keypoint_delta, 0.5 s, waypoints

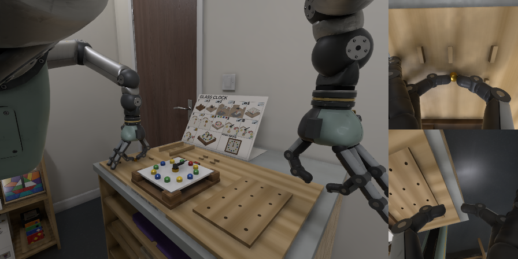R 231 179 312, 0 100 -1, 51 0 -86, 24, tips 0 -22 129, 23 103 129, 0 20 131, -23 101 131. L -237 283 696, -1 100 -1, 76 1 64, 8, tips 0 14 129, 23 -92 138, 0 -11 130, -23 -91 138. Base. Camera 303, 0 22 98, 100 0 0

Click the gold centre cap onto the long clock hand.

R500500500498500504502500496t500499500i500500500m500500500r500502498 L565436441495499495508499504t500496498i500508505m500503498r500508504 B500500500
